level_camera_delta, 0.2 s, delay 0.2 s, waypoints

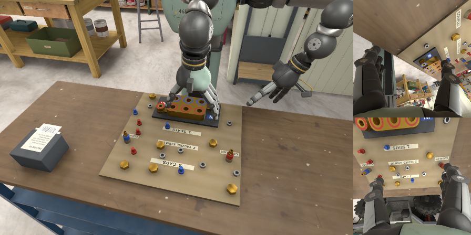R 38 424 462, 0 100 0, 97 0 -24, 126, tips 0 -75 145, 23 74 147, 0 74 147, -23 74 147. L 301 491 576, -41 91 9, -76 -29 -58, 126, tips 0 76 145, 23 -74 147, 0 -74 147, -23 -74 147. Base. Camera 618, -1 71 70, 100 2 0

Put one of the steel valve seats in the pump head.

R500500500500500500500 L483498501502498497500 B501499500
